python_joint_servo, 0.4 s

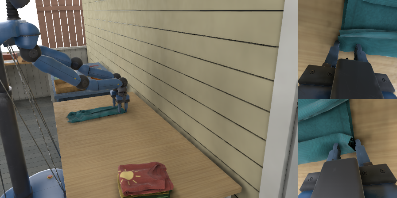R joints -11 45 40 3 -87 -75, 657 -94 16, -4 4 -100, 100 -7 -4, 40. L joints -16 58 14 3 -74 -79, 665 39 16, -4 -3 -100, -100 7 4, 40. Torso joints 667. Base. Camera -13 -1864 753, 43 84 -33, 89 -46 -3
right.servo_j([-0.188, 0.787, 0.702, 0.051, -1.517, -1.318])
right.gripper.move(0.040)
left.servo_j([-0.278, 1.017, 0.242, 0.044, -1.293, -1.371])
left.gripper.move(0.040)
torso.move(0.667)
base.move(0.000, 0.000, 0.000)

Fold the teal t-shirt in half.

right.servo_j([-0.192, 0.754, 0.749, 0.045, -1.528, -1.312])
right.gripper.move(0.026)
left.servo_j([-0.280, 0.980, 0.307, 0.045, -1.326, -1.363])
left.gripper.move(0.031)
